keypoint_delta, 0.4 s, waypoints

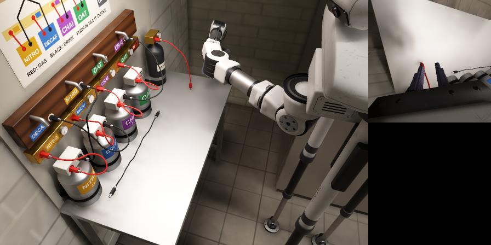R 73 859 1175, -29 92 -27, 7 -26 -96, 28. Base. Camera 987, -3 73 69, 100 4 0

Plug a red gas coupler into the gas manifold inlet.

R512516495490497508480496508 B500500500
